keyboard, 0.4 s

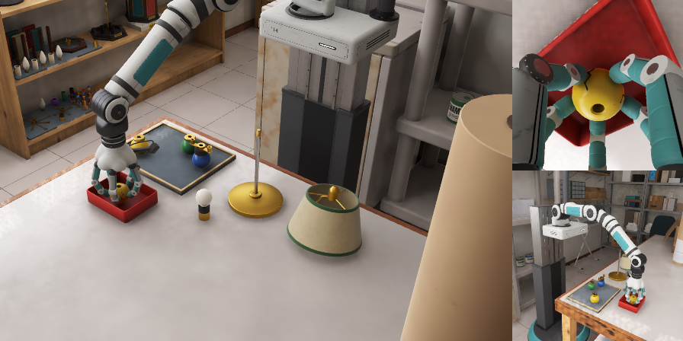R -323 963 1286, 0 100 0, -60 0 -80, 47, tips 0 -31 146, 30 -9 146, 18 26 146, -19 25 147, -29 -9 146. Base. Camera 1005, 2 57 82, 100 -4 0

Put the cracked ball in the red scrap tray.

> d1 f5 w1 z4 thumb 0 -18 8 index 23 -6 10 middle 15 21 12 ring -15 22 12 little -23 -7 11
